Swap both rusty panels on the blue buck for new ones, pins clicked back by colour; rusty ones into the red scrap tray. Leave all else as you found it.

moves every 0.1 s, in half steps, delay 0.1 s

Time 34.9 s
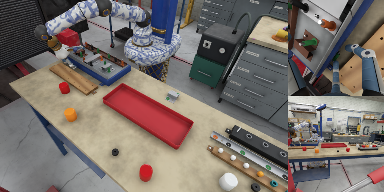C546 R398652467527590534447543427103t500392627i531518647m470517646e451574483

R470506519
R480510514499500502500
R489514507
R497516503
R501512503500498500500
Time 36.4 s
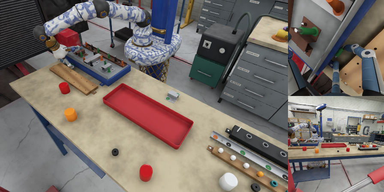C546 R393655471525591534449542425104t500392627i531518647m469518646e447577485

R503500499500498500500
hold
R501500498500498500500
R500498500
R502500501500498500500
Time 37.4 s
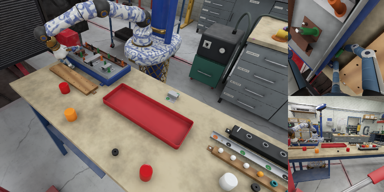C546 R393655471524591535452542423104t500392627i531518647m469518646e448576484

R500500500
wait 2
R499500502
R497500503
hold
R497500503
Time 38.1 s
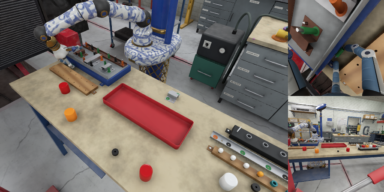C546 R393655472524591535452542423104t500392627i531518647m469518646e448576485

hold
R501500503
R504498501
R504498501
hold
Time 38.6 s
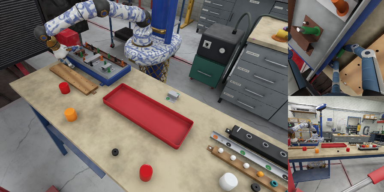C546 R393655472524591535452542423104t500392627i531518647m469518646e448575485

hold
R501502498
hold
R501502498
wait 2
Ri498499501m502499501
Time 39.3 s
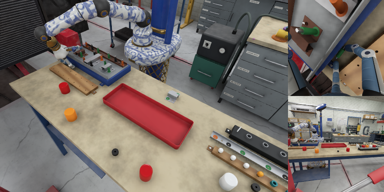C546 R393656472524591535452542423103t500392627i531517646m469517646e448576485

Ri498500501
Ri497500501m502500501
Ri496500500m503500500
Ri495499499m504499499
Rm504499499
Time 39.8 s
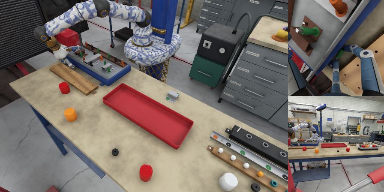C546 R393655472524591535452542423099t500392627i527517647m473517647e448576485

Rm501499499
R501500503i500499499m499500500
Ri501498499m498500500
Ri503498500
R500500500i503498500
Ri503499501
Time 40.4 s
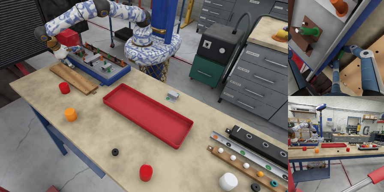C546 R393656472524591535452542423099t500392627i528515646m472516646e448576485

Ri501501501
Ri499501500
R500500500500498500500
R498500499500494500500i497501500
R498500499498494499500i499500500
